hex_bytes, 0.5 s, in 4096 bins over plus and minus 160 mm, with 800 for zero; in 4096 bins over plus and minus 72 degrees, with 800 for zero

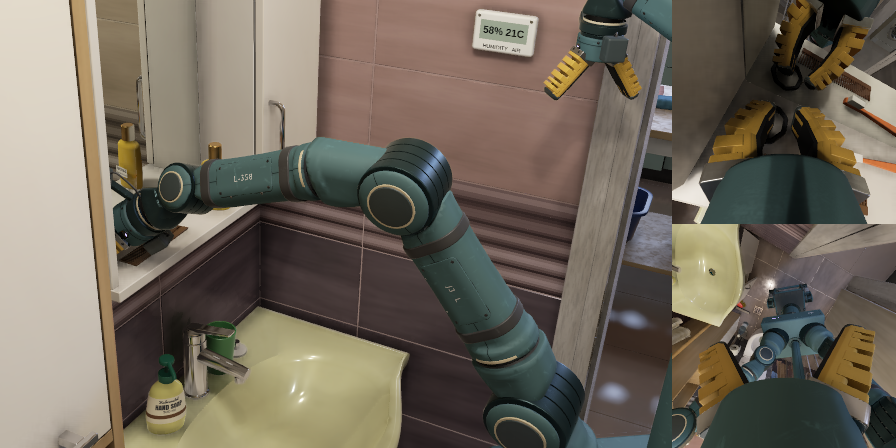R 415 382 1263, 0 100 0, 99 0 15, 87. L -337 605 1140, -76 60 27, 21 -16 96, 21. Camera 1834, 2 44 90, 100 -4 0

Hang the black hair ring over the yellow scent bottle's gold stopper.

80080080080080080000A6B3701610800800800C6C
